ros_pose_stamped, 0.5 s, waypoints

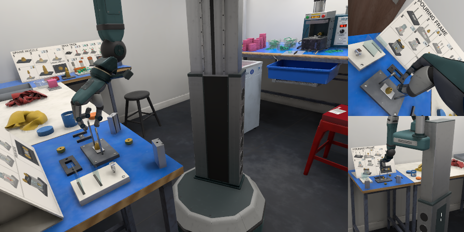R 564 -180 904, 6 -5 -100, 94 -33 7, 9, tips 15 30 124, 16 65 125, 7 44 74. Base. Camera 969 345 1164, -80 -46 -39, -46 88 -10
pose: {position: {x: 0.5640, y: -0.1795, z: 0.9043}, orientation: {x: 0.815, y: 0.579, z: 0.011, w: 0.038}}
gripper: {position: 0.0087}
thumb: {thumb_x: 0.0154, thumb_y: 0.0305, thumb_z: 0.1239}
index: {index_x: 0.0156, index_y: 0.0649, index_z: 0.1247}
middle: {middle_x: 0.0066, middle_y: 0.0436, middle_z: 0.0738}
base: {forward: 0.0000, left: 0.0000, turn_left: 0.000}

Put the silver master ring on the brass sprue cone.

pose: {position: {x: 0.5999, y: -0.1226, z: 0.9472}, orientation: {x: 0.753, y: 0.596, z: 0.162, w: 0.225}}
gripper: {position: 0.0127}
thumb: {thumb_x: 0.0154, thumb_y: 0.0274, thumb_z: 0.1249}
index: {index_x: 0.0156, index_y: 0.0667, index_z: 0.1257}
middle: {middle_x: 0.0065, middle_y: 0.0437, middle_z: 0.0740}
